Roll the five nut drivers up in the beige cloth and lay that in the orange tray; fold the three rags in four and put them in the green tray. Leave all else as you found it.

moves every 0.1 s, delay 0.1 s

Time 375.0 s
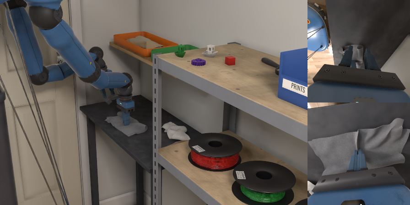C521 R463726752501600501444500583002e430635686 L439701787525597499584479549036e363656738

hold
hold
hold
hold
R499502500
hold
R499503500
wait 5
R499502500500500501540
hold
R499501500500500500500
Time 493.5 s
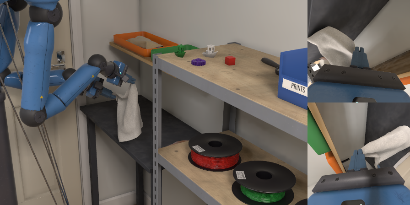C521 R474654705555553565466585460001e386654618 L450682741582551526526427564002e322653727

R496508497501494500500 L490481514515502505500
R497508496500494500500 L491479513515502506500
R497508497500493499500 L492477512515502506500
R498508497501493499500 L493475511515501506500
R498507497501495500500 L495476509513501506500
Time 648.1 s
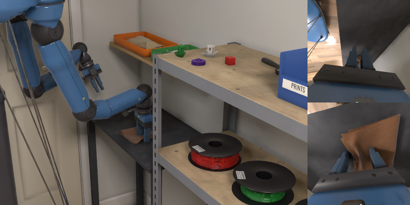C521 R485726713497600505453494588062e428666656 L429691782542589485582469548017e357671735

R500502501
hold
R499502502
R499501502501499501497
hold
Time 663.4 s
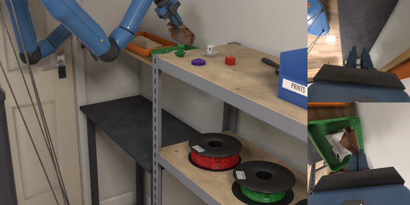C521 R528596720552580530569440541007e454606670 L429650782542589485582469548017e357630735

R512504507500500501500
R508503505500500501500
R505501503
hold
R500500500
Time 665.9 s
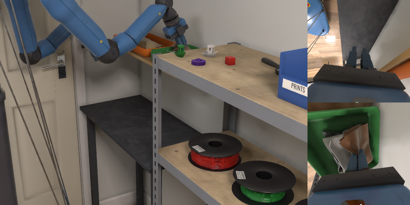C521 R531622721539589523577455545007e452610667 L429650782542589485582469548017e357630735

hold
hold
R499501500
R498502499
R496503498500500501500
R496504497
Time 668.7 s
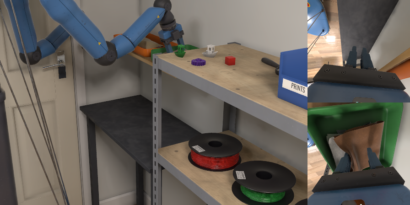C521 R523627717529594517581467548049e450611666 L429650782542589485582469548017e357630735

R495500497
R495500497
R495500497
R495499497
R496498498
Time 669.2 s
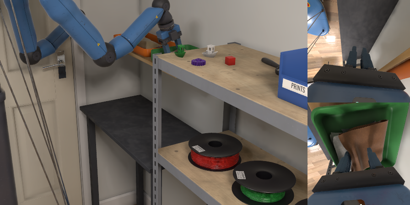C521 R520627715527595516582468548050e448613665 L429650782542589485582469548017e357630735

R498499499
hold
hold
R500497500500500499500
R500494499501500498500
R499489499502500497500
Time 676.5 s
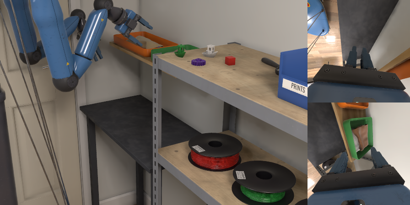C521 R489602700568561540553421531070e414630643 L429650782542589485582469548017e357630735

hold
hold
hold
hold
hold
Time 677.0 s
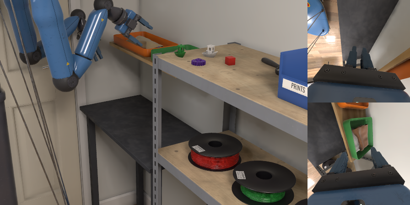C521 R489602700568561540553421531070e414630643 L429650782542589485582469548017e357630735

hold
hold
hold
hold
hold
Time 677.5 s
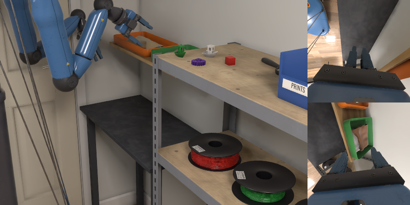C521 R489602700568561540553421531070e414630643 L429650782542589485582469548017e357630735

done
